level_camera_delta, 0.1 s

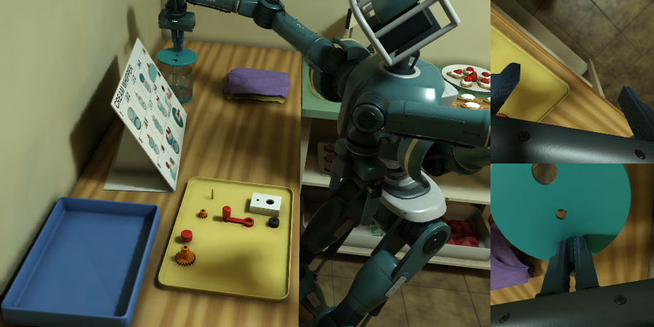R -179 714 1689, 3 98 18, -99 0 15, 7. L 259 668 841, 0 100 0, 40 0 -92, 110. Base. Camera 1758, 4 57 82, 100 -7 0

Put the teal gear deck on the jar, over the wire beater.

R495508512501500500493 L500500500 B500500500
